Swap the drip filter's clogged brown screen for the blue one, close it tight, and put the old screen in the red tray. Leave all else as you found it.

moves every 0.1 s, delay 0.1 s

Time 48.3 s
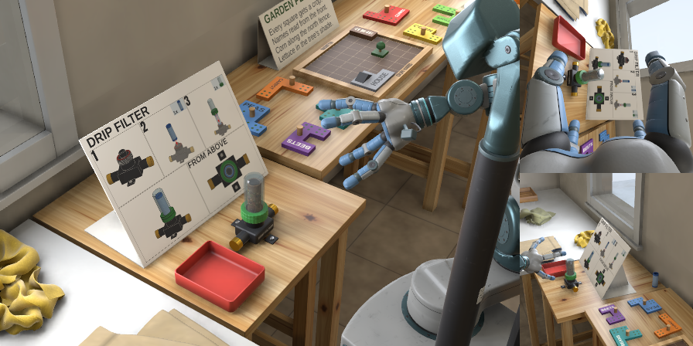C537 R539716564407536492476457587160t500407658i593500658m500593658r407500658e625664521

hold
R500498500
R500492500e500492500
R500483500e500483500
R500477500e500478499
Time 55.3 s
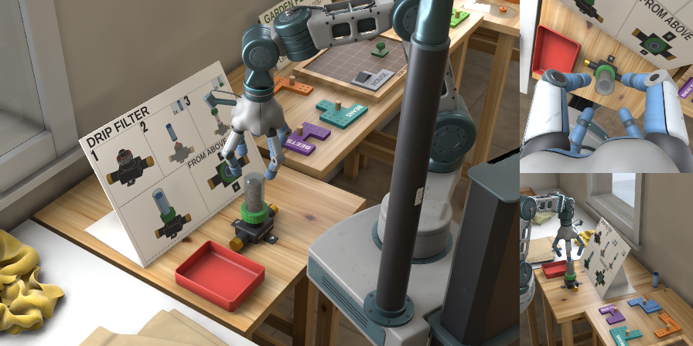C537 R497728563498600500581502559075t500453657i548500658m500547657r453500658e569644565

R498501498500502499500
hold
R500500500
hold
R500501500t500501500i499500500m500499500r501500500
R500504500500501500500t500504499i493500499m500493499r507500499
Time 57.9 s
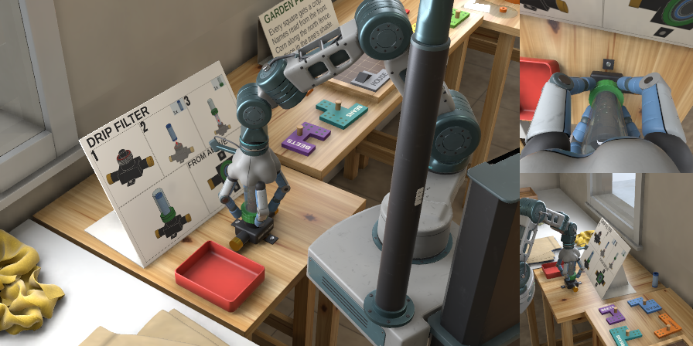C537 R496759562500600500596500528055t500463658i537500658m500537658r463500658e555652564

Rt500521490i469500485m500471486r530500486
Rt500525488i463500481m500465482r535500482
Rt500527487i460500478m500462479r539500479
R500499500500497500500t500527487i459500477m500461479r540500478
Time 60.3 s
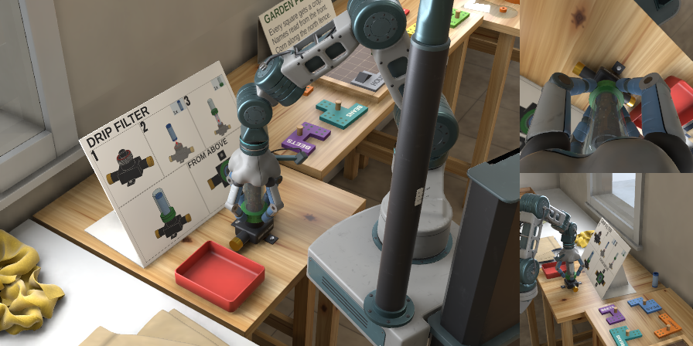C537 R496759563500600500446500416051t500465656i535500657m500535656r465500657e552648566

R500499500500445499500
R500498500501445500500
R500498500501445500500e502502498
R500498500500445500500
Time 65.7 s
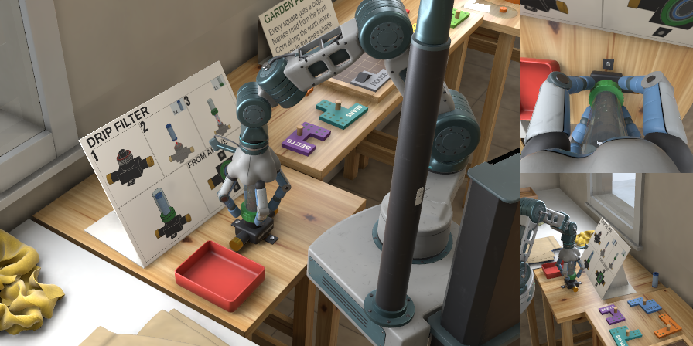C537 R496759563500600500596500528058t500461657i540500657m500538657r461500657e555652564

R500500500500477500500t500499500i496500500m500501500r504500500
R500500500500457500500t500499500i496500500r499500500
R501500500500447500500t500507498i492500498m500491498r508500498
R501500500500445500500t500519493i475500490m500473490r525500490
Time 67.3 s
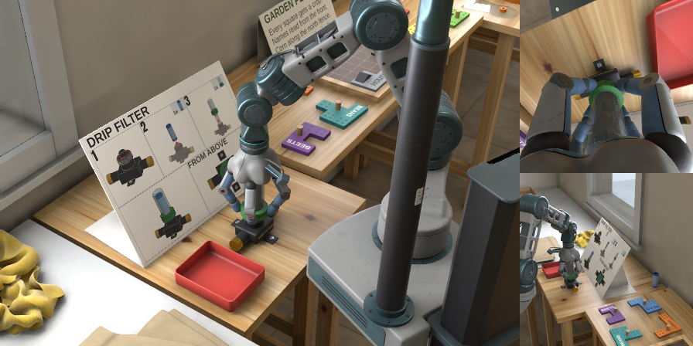C537 R496758562500600500400500492051t500465656i535500657m500535657r465500657e553649566

R500499501500445500500
R500499500501445500500
R500499500501445500500
R500499501500445500500
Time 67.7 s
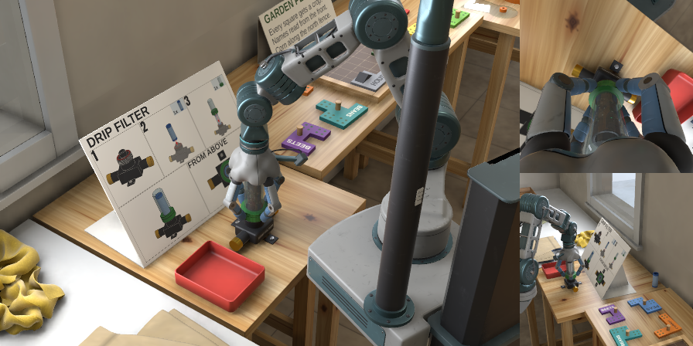C537 R496758562500600500438500421051t500465656i535500657m500535657r465500657e552648566

R500499501500445500500
R500499500501445500500
R500498500501444500500e500500499
R500498500500444500500
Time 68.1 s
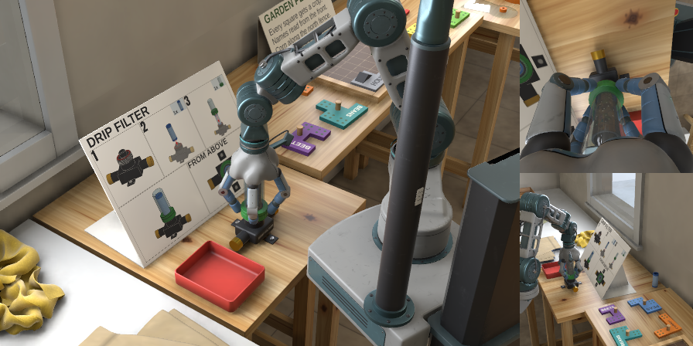C537 R496758562500600500506500400051t500465656i535500657m500535657r465500657e551647567

R500497500500445500500
R500497500501445500500
R500497500500445501500
R500496500500449501500
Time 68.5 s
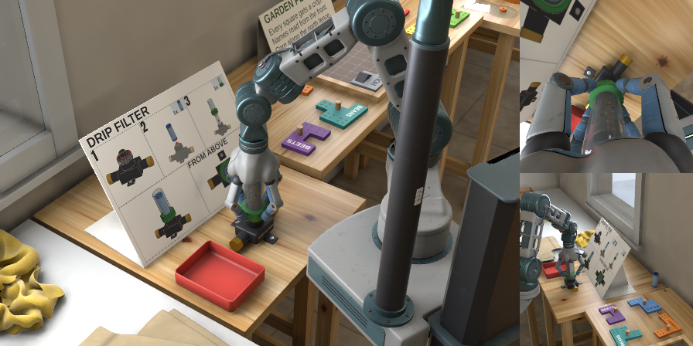C537 R496758562500600500584500446051t500465656i535500657m500535657r465500657e551646567

R500496500500468500500
R500497500500488500500
hold
hold
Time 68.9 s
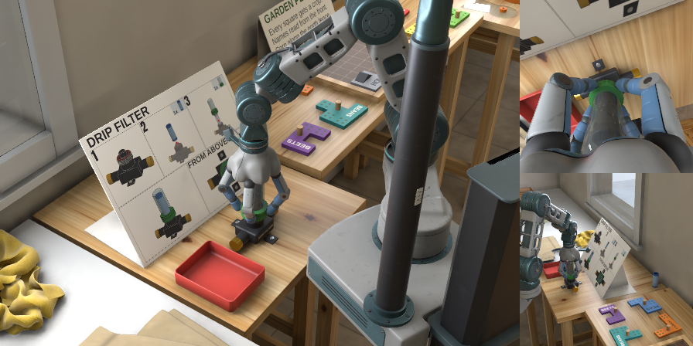C537 R496758563500600500598500483051t500465656i535500657m500535657r465500657e551646567

Rt500522491i468500484m501467483r532500484
Rt500508498i488500496m500488496r512500496
R500497500500501500500t500499500i501500500m500501500r499500500
R500497500500502500500t500497500i503500500m500503500r497500500
R500497500500504500500t500496500i504500500m500504500r496500500
R501499500500508500500
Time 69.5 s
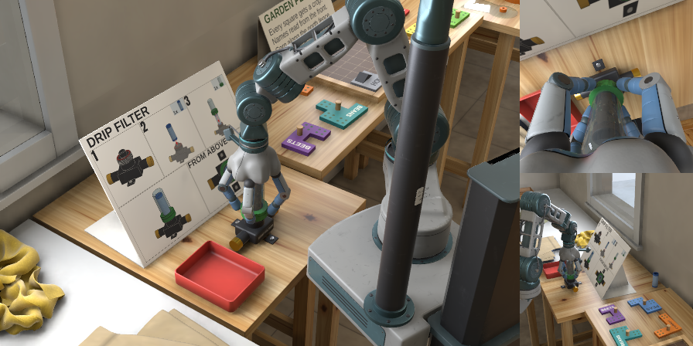C537 R496757563500600500598500481056t500463657i537500657m500538657r462500657e551646567

R501500500500523500500t500498500i503500500m500502500e503503499
R501501500500539500500t500498500m500502500r498500500
R501500500500549500500i502500500m500502500
R499500500500554500500t500498500
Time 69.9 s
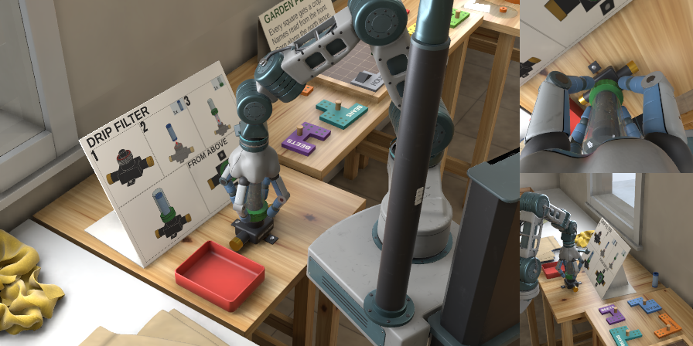C537 R496757562500600500581500442063t500459657i541500657m500541657r459500657e552646567

R499500500500555500500r499500500
R500500500500555500500i501500500m500501500
R501501500500555500500
R500501500500555500500e501503499
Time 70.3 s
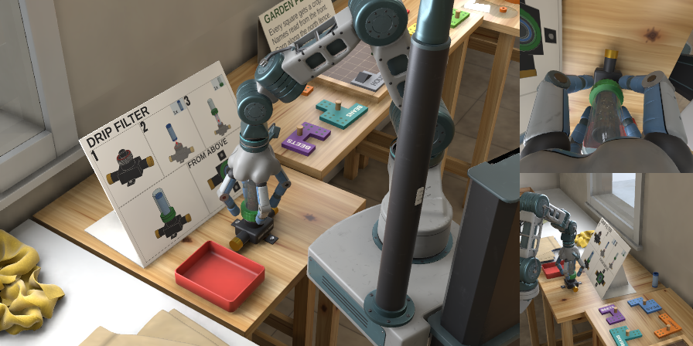C537 R496757563500600500512500401065t500458657i542500657m500542657r458500657e552646567

R500500500500555500500
R500499500500555500500
R500500500499555500500
R500501500499555500500e502504499
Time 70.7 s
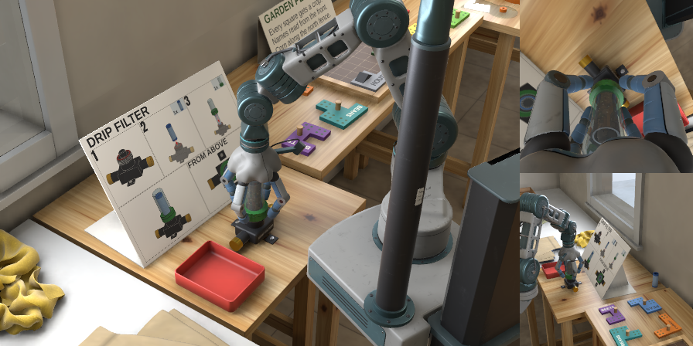C537 R496757563500600501435500424066t500458657i542500657m500542657r458500657e553647566

R500500500500555500500
R501500500500555500500
R500500500499555500500
R500500500499555500500
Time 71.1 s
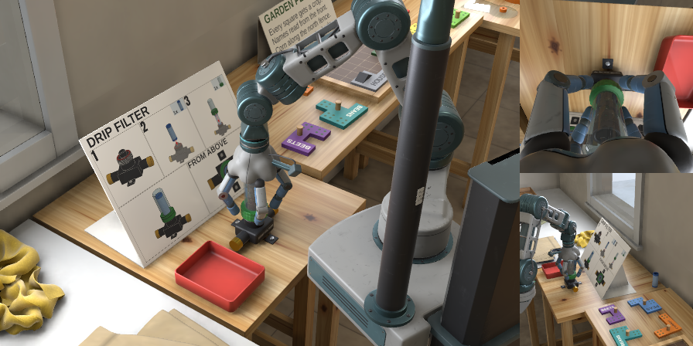C537 R496758562500600500400500497066t500458657i542500657m500542657r458500657e553648566

R500500500500555500500
R500500500500555500500
R500500501500555500500e503503499
R500500501500555500500
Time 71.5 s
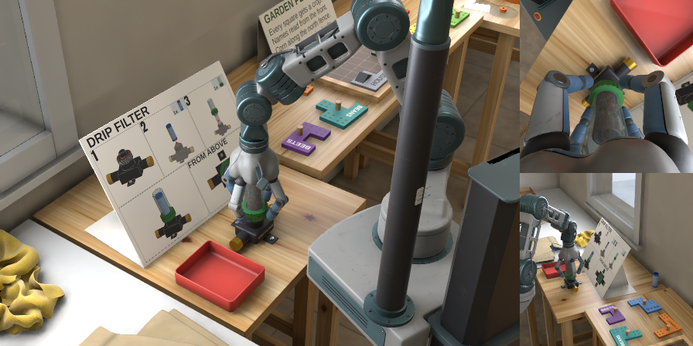C537 R496758562500600500431500572066t500458657i542500657m500542657r458500657e554649566

R500500500500555500500
R500500500500555500500
R500500500500555501500
R500500500500555501500e504505497
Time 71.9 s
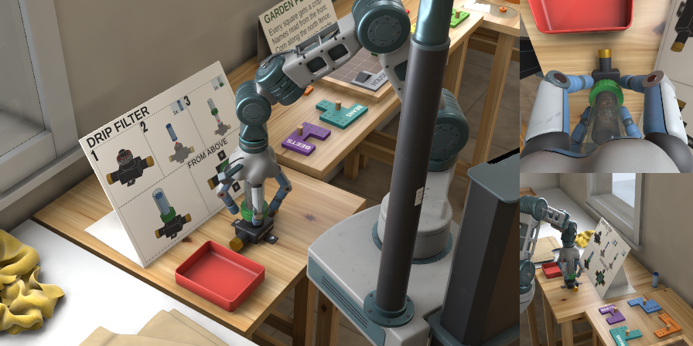C537 R496758563500600500506500600066t500458657i542500657m500542657r458500657e554650565

R500500500500555500500
R501500500500555500500
R500500500500555500500
R500501500500552500500
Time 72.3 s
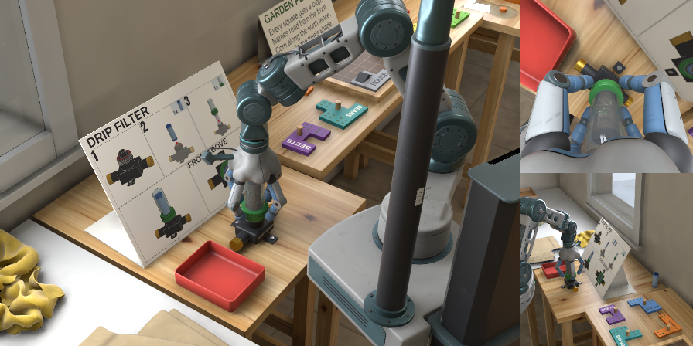C537 R496758563500600500578500562066t500458657i542500657m500542657r458500657e555651564

R500500500500532500500
R500500500500511500500
hold
hold
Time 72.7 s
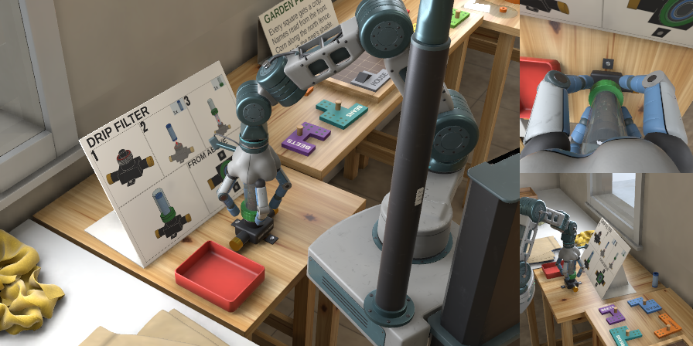C537 R496758563500600500596500528066t500458657i542500657m500542657r458500657e555651564

Rt500505500i495500500m500495500r504500500
Rt500509500i491500500
Rt500504500i496500500r504500500
R500500500500495500500t500499500i496500500m500496500r504500500
R501500500500476500500i501500500m500496500r504500500
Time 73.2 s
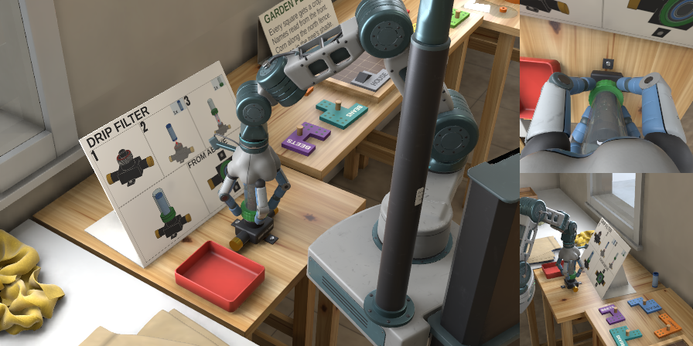C537 R496758563500600500596500529056t500462657i537500657m500538657r462500657e555651564

R500500500500457500500m500499500r499500500
R500500500500448500500t500511497i483500495m500485495r515500495
R500500500500445500500t500522492i467500485m500469486r532500486
R500499500500445500500t500530486i456500475m500457475r543500476e500500500
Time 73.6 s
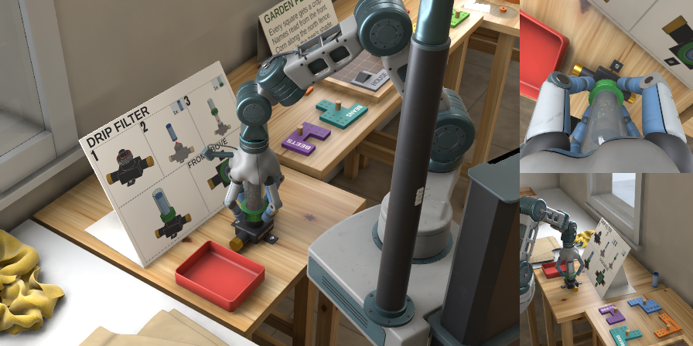C537 R496758563500600500560500580053t500463657i536500657m500535657r464500657e554650565

R500499500500445500500t500528487m500458476r541500477
R500499500500445500500i458500476
R500499500500444500500
R500499500500444500500
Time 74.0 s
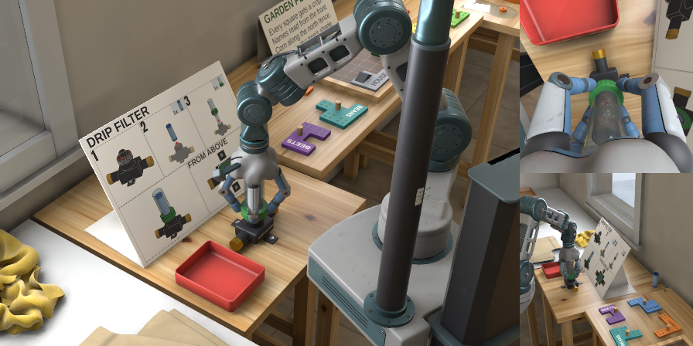C537 R496758563500600500481500598051t500464656i535500657m500535657r465500657e554649565

R500499500500445500500
R500499500500445499500
R501499500500445499500e500500500
R501499500500445500500
